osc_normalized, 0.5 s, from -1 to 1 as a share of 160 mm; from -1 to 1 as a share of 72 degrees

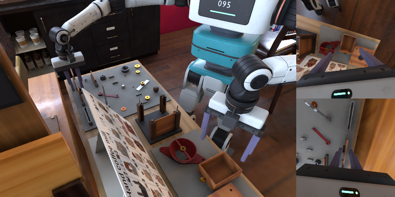R 571 -480 875, 0 0 -100, 91 -41 0, 32. L 533 220 957, 0 0 -100, 0 100 0, 113. Base. Camera 933 272 1455, -57 -48 -66, -62 78 -3

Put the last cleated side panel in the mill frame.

[-0.001, 0.005, 0.002, 0.000, 0.000, 0.000, 1.00, 0.000, 0.000, 0.000, 0.000, 0.000, 0.000, -0.77, 0.000, 0.000, 0.000]
